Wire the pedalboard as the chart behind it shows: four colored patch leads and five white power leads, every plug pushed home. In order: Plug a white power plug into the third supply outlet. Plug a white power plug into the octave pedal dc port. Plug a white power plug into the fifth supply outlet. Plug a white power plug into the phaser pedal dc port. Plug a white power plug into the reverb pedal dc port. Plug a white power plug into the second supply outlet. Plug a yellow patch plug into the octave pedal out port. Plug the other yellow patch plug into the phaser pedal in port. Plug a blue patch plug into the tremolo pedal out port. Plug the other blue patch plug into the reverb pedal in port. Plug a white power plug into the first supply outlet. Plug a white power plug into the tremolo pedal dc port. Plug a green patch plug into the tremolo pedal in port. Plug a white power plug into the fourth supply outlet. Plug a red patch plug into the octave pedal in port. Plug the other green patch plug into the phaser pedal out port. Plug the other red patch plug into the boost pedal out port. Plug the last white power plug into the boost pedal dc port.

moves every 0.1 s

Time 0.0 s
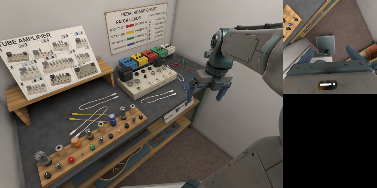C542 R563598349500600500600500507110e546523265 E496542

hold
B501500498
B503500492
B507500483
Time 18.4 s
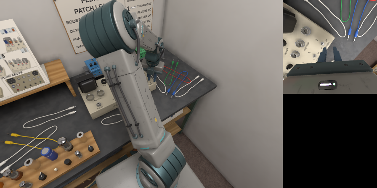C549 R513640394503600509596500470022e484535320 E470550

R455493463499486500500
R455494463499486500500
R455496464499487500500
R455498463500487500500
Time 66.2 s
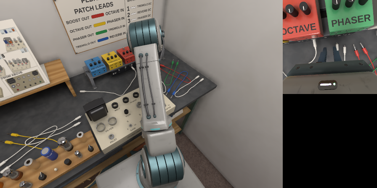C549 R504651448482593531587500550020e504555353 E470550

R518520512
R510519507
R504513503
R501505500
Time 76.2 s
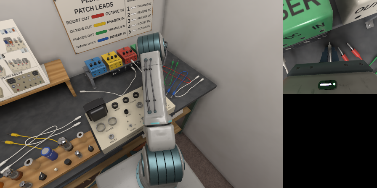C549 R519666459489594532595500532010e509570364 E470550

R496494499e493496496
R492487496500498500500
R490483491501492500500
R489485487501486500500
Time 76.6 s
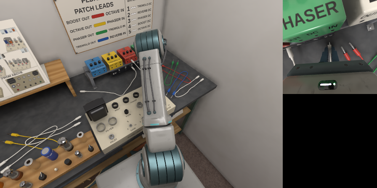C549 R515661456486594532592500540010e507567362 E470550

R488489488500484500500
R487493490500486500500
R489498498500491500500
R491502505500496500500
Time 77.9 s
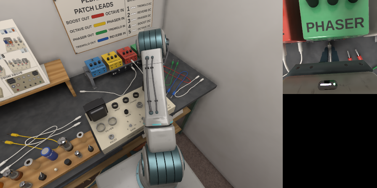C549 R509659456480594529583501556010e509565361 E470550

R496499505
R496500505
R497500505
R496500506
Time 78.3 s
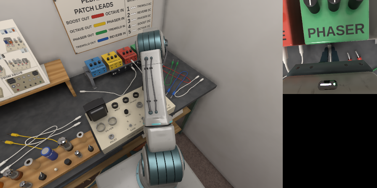C549 R508659458480594528583501556010e508567362 E470550

R495500507
R495500508
R494500509
R496500507
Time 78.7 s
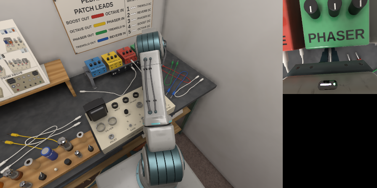C549 R506659459480594527583501556010e508569363 E470550

hold
R498500505
R498500503
R499500502
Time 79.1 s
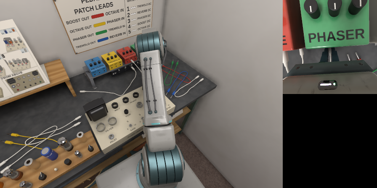C549 R507659459480594528583501556010e508569363 E470550

hold
hold
R500500500500500500500
hold
hold
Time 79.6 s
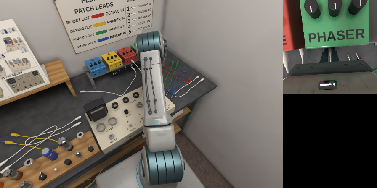C549 R507659459481594528583501556010e508568363 E470550

hold
R499500501500500500510
hold
R499501501501500501500
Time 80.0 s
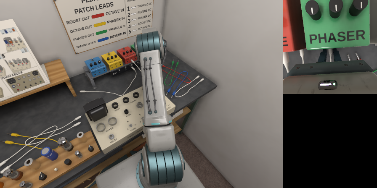C549 R507659459480594528583501556020e508568363 E470550

R500501501
hold
R501500500
R501497498
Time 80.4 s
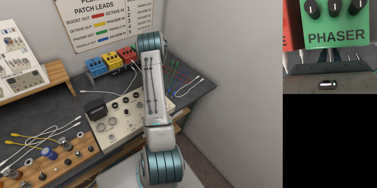C549 R507659459480594529583501556020e508568363 E470550

R502488496
R502478493500499499500
R501469488500497499500
R496463483501495499500
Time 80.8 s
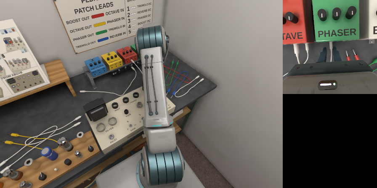C549 R507648455480594529581500558020e508562359 E470550

R485458477501493499500
R474459472500492499500
R464465470500490499500
R459471469501489499500
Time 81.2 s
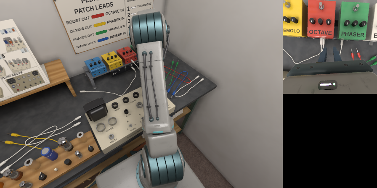C549 R495632443477594527573498569020e505548347 E470550

R454477469501488499500
R452482470501486498500
R450488471501485498500
R448492471502485499500
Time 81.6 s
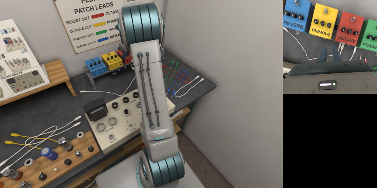C549 R474625430474594525557494582020e500539335 E470550

R448495471502485499500e484491482
R447497472502485499500
R446501472502485499500
R447504473502485499500
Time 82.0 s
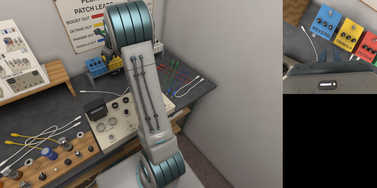C549 R450624418471593522537490593020e493536328 E470550

R448508474502486499500
R447512474502486499500
R448517475502486499500
R450521476502487500500
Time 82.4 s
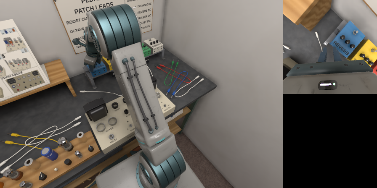C549 R428630407468593518516487598020e486538327 E470550

R453527478502488500500
R458532480502490500500
R465536484502491500500
R473537488501493500500
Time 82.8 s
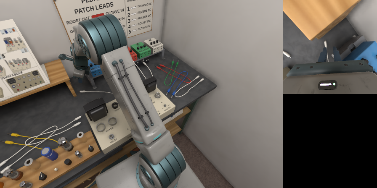C549 R410645399466593516501484599020e477544330 E470550

R483535493501495500500
R491532496501497501500
R496526498500498501500
R499519500
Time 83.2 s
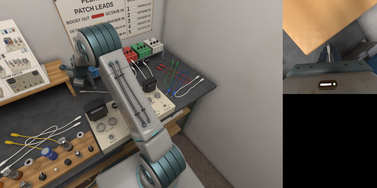C549 R406658397465593514497484599020e473550335 E470550

R500510500
hold
hold
R501500500
R501502500
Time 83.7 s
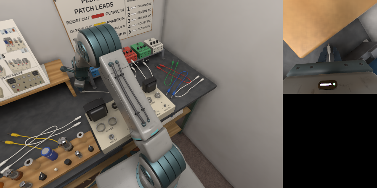C549 R407659397465592514497484599020e473551336 E470550

R502504500
R502506499
R502506499500500499500
R502505500e496503499
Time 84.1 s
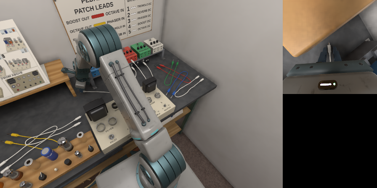C549 R407662397465593514497484599020e473552337 E470550

R501505500e497503500
R500506500e498503502
R500505500e498503503
R500505500e499503503
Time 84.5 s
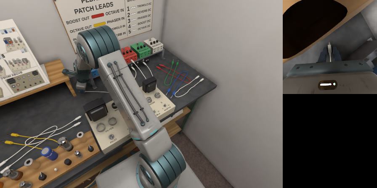C549 R408664397466593514497484599020e472553337 E470550

R500505500e499503503
R500506500499500500500e499503503
R500506500e499504503
R500506500e499503502
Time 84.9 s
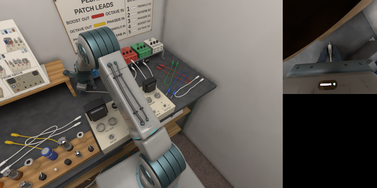C549 R407666397465593514497484599020e471554339 E470550

R500500500
hold
hold
hold
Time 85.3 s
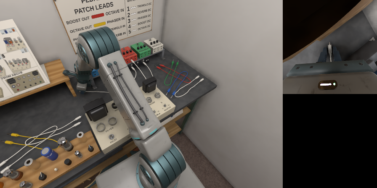C549 R408666397466593513497485599020e471554338 E470550

hold
hold
R500500500500500500479
hold
hold
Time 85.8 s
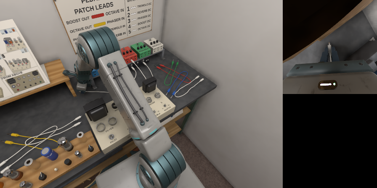C549 R408666397466593513497485599011e471554338 E470550

hold
hold
hold
R500490501
R501479501
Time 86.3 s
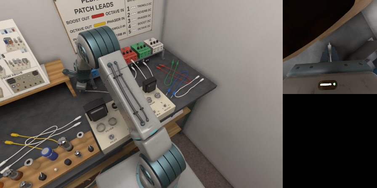C549 R408663397466593514497484599010e472554338 E470550

R503467501500502500500
R506460502500504500500
R514453505499506500500
R523451509498508500500
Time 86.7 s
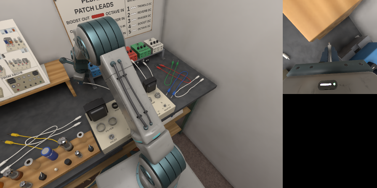C549 R412645399466593515504485599010e476545331 E470550

R533455513498510500500
R540462517498512500500
R546470519498513500500
R550477521498513500500
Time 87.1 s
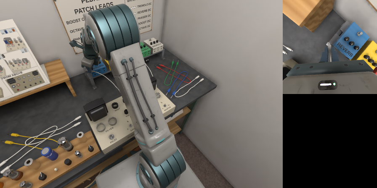C549 R430629406469593519522488597010e485538326 E470550

R553485523498514500500
R554491524498515501500
R555495524498515501500
R555498524498515501500
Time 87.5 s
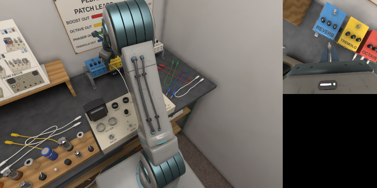C549 R454625416472594522543491590010e493535326 E470550

R555502525498515501500e510503509
R554505526498515501500
R553507526498515501500
R554509526498515501500
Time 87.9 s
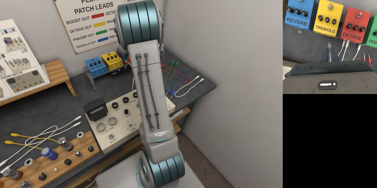C549 R478628427476594525562495578010e498537332 E470550

R553511527498514501500
R551513528499513501500
R549515529499512501500
R547516530499511501500
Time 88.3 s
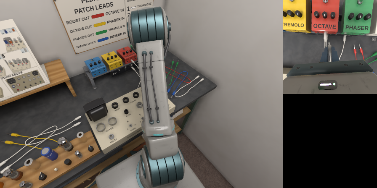C549 R500633440479594527576498565010e505543342 E470550

R542517529500509501500
R535517528500507501500
R524515527500505500500
R513514525500503500500
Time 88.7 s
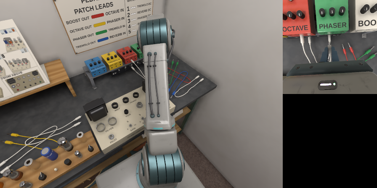C549 R513640452481594528582500557010e510554353 E470550

R502511520500502500500
R497507515
R496503508
R498500502501500500500
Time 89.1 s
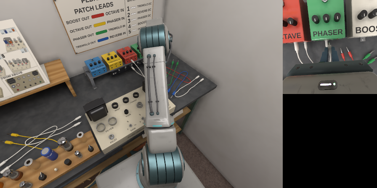C549 R513643457481594528583500556010e511561358 E470550

hold
hold
hold
R500500501
R499500502498500500500
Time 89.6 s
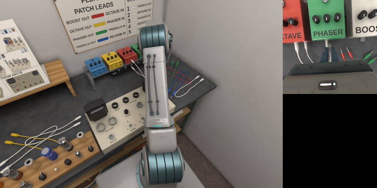C549 R513643457481594529583499556010e511560358 E470550

R498501503497500499500
R497501504497500499500
R496500504
R496500505
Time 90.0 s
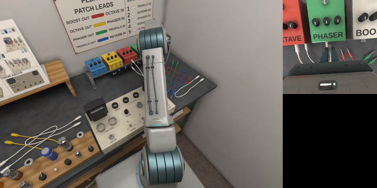C549 R511643459482595525583501556010e510564360 E470550

R497500505
R496501505
R496501506
R495501508
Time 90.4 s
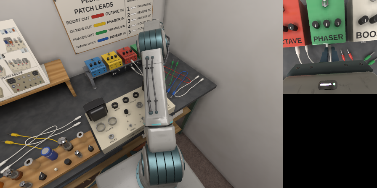C549 R510643460482595524583501556010e510566362 E470550

R494501508
R494501509
R496501506
hold
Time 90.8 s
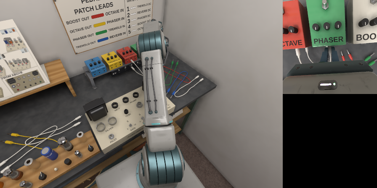C549 R510643462483596523583501556010e509568363 E470550

R498501505
R499501503
hold
hold
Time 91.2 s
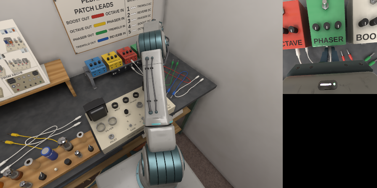C549 R510643461482595524583501556010e509567362 E470550

R500501501500500500500
hold
hold
hold
R500500500
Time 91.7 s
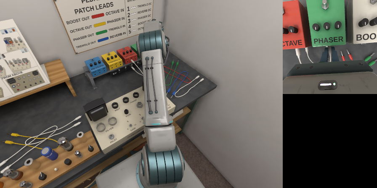C549 R510643461482595524583501556010e510567362 E470550

hold
hold
hold
R500500500500500500510
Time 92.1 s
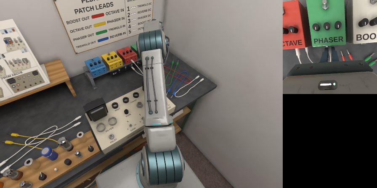C549 R510643461482595524583501556012e510567362 E470550

R500500501
R499500502
R499501501501500500500
hold
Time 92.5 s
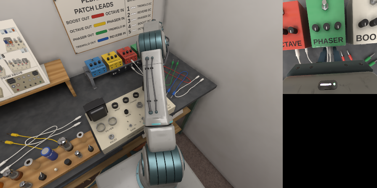C549 R510643461482595525583501556020e510567362 E470550

R501493498
R502484495
R497477486500502500500
R488473476500504500500
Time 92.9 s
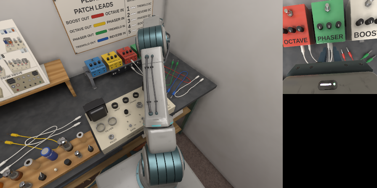C549 R509636457483595526584501554020e509562359 E470550

R478473466500507499500
R471476459500509499500
R466479455500511500500
R465482454500512500500
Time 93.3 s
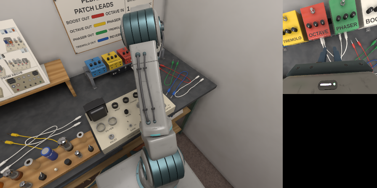C549 R496626439487595529591500541020e500544342 E470550

R464485454500514500500
R463487454500515500500
R463488454500516500500
R463490454500517500500
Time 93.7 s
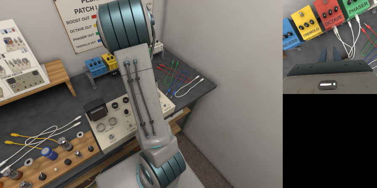C549 R480620419494595532598500519020e492533322 E470550

R462492454500518500500
R462494454500518500500
R462496454500518500500
R462498454500519500500
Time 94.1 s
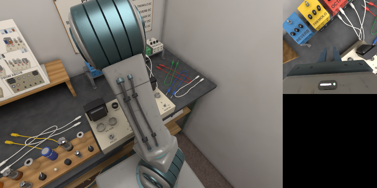C549 R463618399503594533600500492020e488528305 E470550

R461500453500520500500e487497470
R461502453500520500500e485500473
R461504453500519500500e484502476
R462507454500519500500
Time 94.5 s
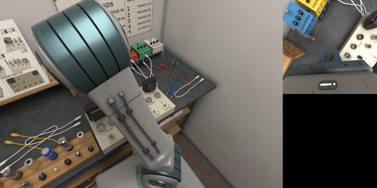C549 R447619379512594531593500463020e482527293 E470550

R462510454500518500500
R462513454500518500500
R463518455500517500500
R464523456500516500500
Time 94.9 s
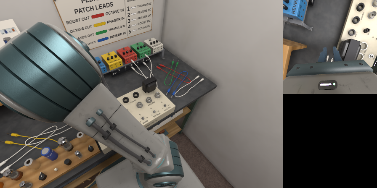C549 R430626359520594528580500440020e472531284 E470550

R466529459500515500500
R469535463500513500500
R474540469500511500500
R480544476500510500500
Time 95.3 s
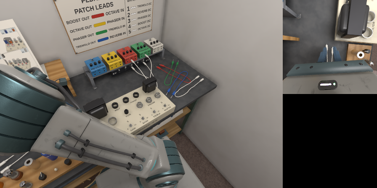C549 R417642344526594524567500426020e458540278 E470550

R488543484500508500500
R493539491500505500500
R497532496500503501500
R499525499500502501500
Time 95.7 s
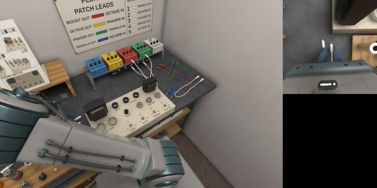C549 R415658340528594522561501421020e448549276 E470550

R500516500
hold
R501501500
hold
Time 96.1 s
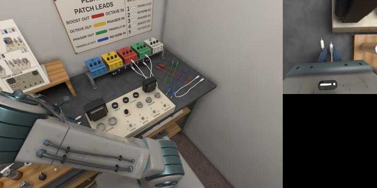C549 R415661340527594522561501421020e446551277 E470550

hold
R501501499499501500500
R503502498499503500500
R503504498499503500500
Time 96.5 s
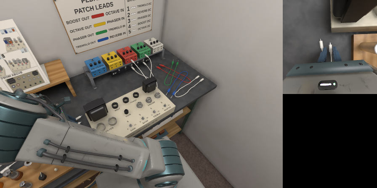C549 R415661339528594520559500419020e446551277 E470550

R502506499
R501508500
R500509500
R500509499
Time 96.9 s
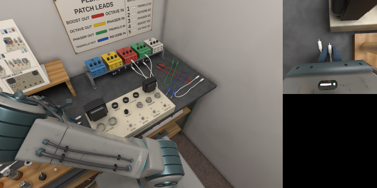C549 R416665339528594520559500419020e444553278 E470550

R500507500
R500505500
R500502500
hold
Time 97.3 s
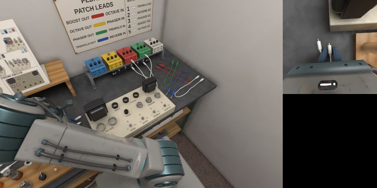C549 R416666339528594520559500419020e443554278 E470550

R500501500500500500480
hold
hold
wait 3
R502493504
